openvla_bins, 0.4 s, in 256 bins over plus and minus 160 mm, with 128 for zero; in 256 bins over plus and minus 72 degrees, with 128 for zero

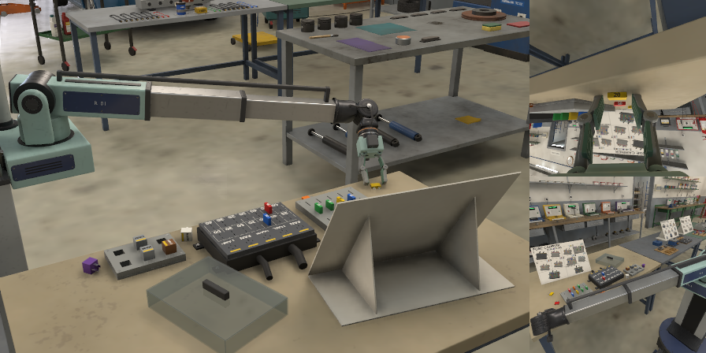R 331 9 1843, 7 92 -39, 100 -5 7, 43. Base. Camera 812, -2 -91 -42

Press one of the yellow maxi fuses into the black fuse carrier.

128 129 128 128 128 128 2 128 128 128
